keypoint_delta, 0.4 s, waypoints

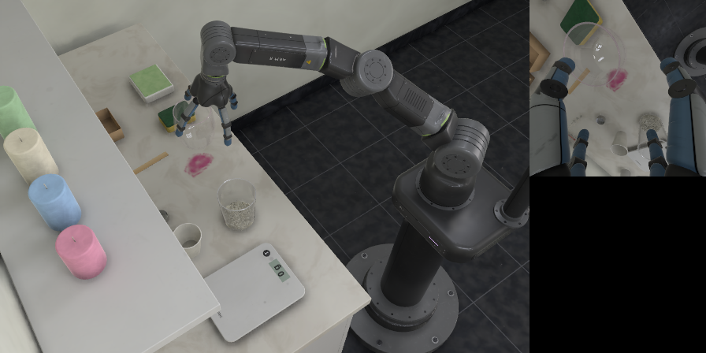R -164 1018 917, -19 98 2, 62 14 -77, 150, tips 0 -86 147, 86 0 147, 0 86 147, -86 0 147. Camera 1193, -1 81 58, 100 2 0

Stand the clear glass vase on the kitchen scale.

R477508557490482515462506500m500500500
